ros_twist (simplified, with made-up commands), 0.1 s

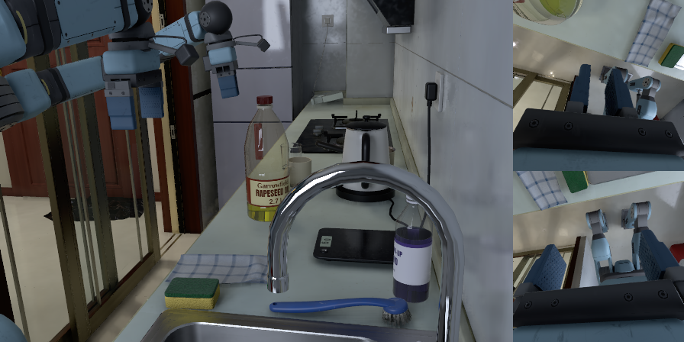R 503 87 374, 0 0 -100, 0 -100 0, 94. L 537 512 361, 14 1 -99, 16 -99 2, 22. Camera 863 -635 495, -22 94 -27, 98 22 -4

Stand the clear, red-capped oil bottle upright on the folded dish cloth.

right_twist: {linear: {x: 0.000, y: 0.000, z: 0.000}, angular: {x: 0.00, y: 0.00, z: 0.00}}
right_gripper: {position: 0.094}
left_twist: {linear: {x: -0.013, y: 0.161, z: 0.043}, angular: {x: 0.03, y: -0.04, z: -0.01}}
left_gripper: {position: 0.051}
